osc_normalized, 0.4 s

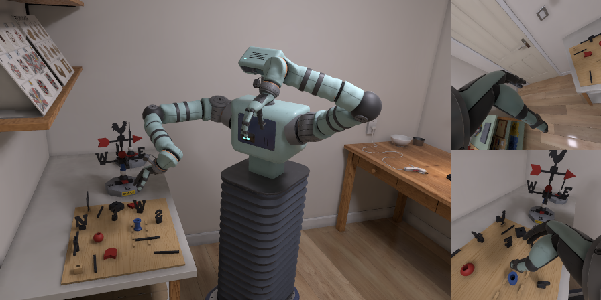R 510 -263 186, 57 -19 -80, -47 -87 -13, 47, tips 12 9 104, 17 69 106, 4 69 105. L 422 203 501, -1 0 -100, -100 0 1, 81, tips 13 10 103, 18 -89 104, 3 -90 105. Base. Camera 1286 765 807, -74 -57 -34, -62 78 4

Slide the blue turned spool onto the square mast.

[0.003, 0.001, -0.001, 0.000, 0.000, 0.000, -0.18, 0.000, 0.000, 0.000, 0.000, 0.000, 0.000, 0.000, 0.000, 0.000, 0.004, 0.001, -0.001, 0.000, 0.000, 0.000, -1.00, 0.000, 0.000, 0.000, 0.000, 0.000, 0.000, 0.000, 0.000, 0.000, 0.163, 0.119, 0.000]
